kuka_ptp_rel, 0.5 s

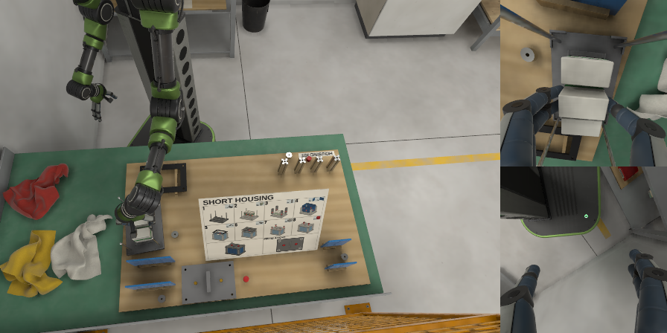R joints 1 -28 84 0 -96 0, 128 -222 677, 0 0 -100, 100 0 0, 126, tips 0 -75 146, 12 74 147, -12 74 147. L joints 20 18 83 38 -89 109, 587 336 931, -1 0 -100, 58 -81 -1, 53, tips 0 35 145, 12 -36 147, -12 -36 146. Torso joints 731. Base. Camera 717 747 2075, -40 -12 -91, -41 91 7

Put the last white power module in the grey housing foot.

L: PTP_REL {A1 0.07, A2 -0.09, A3 -1.23, A4 0.04, A5 1.00, A6 -0.87}
L: GRIP(38.8)
L: SET_middle({middle_x 0.0, middle_y 1.7, middle_z -1.7})
